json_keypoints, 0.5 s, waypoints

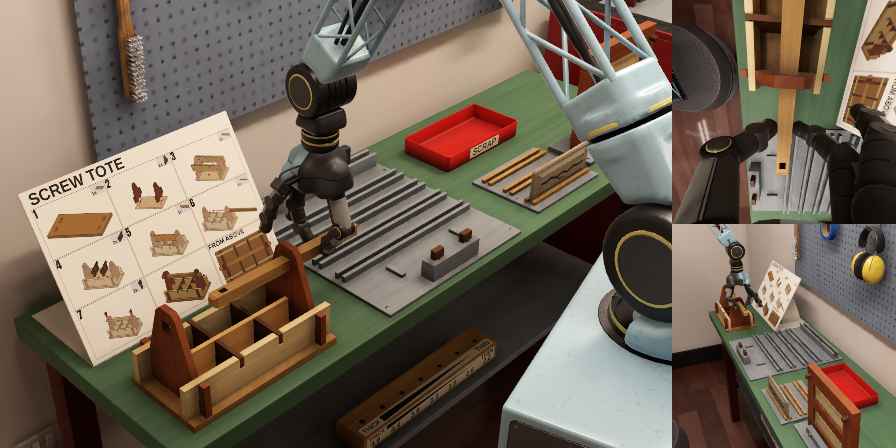R 653 -179 134, 2 2 -100, 97 -25 2, 17, tips 0 -20 175, 30 95 176, 0 20 178, -30 95 176. Camera -74 1000 1043, 43 -73 -54, -86 -50 0
{"arm": {"points": [649.7, -181.3, 253.7, 634.5, -174.3, 133.4, 670.8, -183.6, 134.1], "thumb": [0.0, -20.3, 175.4], "index": [30.3, 94.9, 175.9], "middle": [0.0, 20.5, 178.3], "ring": [-30.3, 94.7, 176.4]}}

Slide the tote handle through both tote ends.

{"arm": {"points": [650.2, -180.6, 273.2, 627.0, -171.6, 152.8, 679.3, -185.0, 153.8], "thumb": [0.0, -29.2, 175.6], "index": [30.3, 112.7, 166.0], "middle": [0.0, 27.5, 177.8], "ring": [-30.3, 112.5, 166.6]}}
